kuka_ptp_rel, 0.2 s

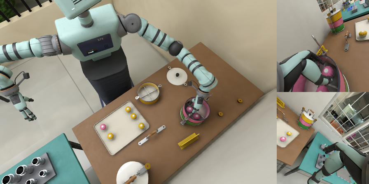R joints -32 92 66 129 117 -91 62, 367 -389 334, 0 0 -100, 100 0 0, 81, tips 13 -10 103, 18 89 104, 3 90 105. L joints 46 53 -11 61 107 -86 -1, 602 390 115, -11 -23 -97, -90 43 0, 28, tips 12 -11 104, 13 -67 105, 6 -37 61. Torso joints 221. Base. Camera 794 34 1020, -41 11 -90, 36 93 -6

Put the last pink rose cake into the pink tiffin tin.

L: PTP_REL {A1 1.30, A2 2.91, A3 -0.27, A4 4.93, A5 2.61, A6 -3.30, A7 5.45}
L: GRIP(30.1)
L: SET_thumb({thumb_x 0.0, thumb_y 2.2, thumb_z 0.0})
L: SET_index({index_x 0.0, index_y -2.1, index_z 0.0})
L: SET_middle({middle_x 0.0, middle_y 0.2, middle_z 1.2})
